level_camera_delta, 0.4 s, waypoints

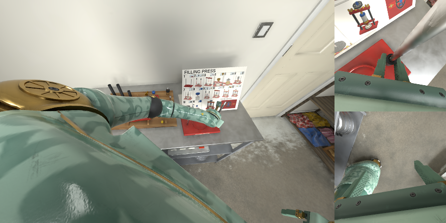R 548 638 -115, 0 100 0, 77 0 -64, 110. L 302 615 376, 45 77 44, 70 0 -71, 20. Base. Head 40 55. Camera 1481, 0 82 58, 100 0 0

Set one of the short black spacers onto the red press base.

R500500500 L500510500500499501490 B500500500
